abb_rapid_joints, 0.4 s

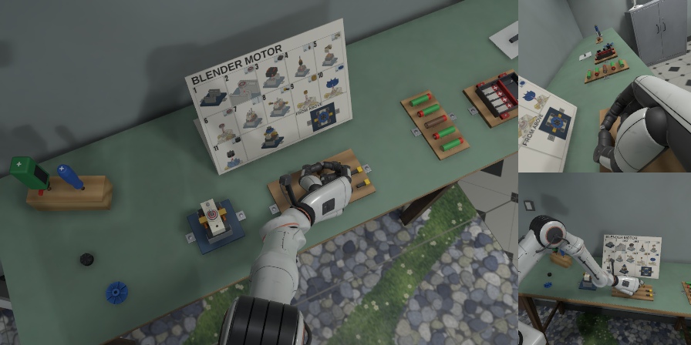R joints 22 47 104 50 -44 58, 755 -345 852, 81 -7 -58, -8 -100 0, 0, tips 25 55 154, 27 75 156, 9 62 94, -14 58 84, -30 58 76. Torso joints 527. Base. Camera 302 -98 1928, 39 -7 -92, -17 -99 0
MoveAbsJ [21.7,47.4,103.5,50.4,-44.0,58.4], vmax, fine, tool0;
g_MoveTo 0.0;
Set_thumb [24.5,55.4,153.6];
Set_index [26.5,75.3,155.9];
Set_middle [9.4,61.7,94.4];
Set_ring [-13.9,58.2,84.1];
Set_little [-30.4,57.6,76.3];
Set_torso [526.6];
Set_base [0.0,0.0,0.0];

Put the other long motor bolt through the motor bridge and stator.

MoveAbsJ [19.6,39.1,108.6,56.8,-43.5,54.1], vmax, fine, tool0;
Set_thumb [25.5,61.0,151.0];
Set_index [28.1,69.4,152.4];
Set_middle [9.5,62.7,90.1];
Set_ring [-14.8,59.4,80.0];
Set_little [-30.4,58.7,73.1];
Set_base [0.0,-0.2,0.0];
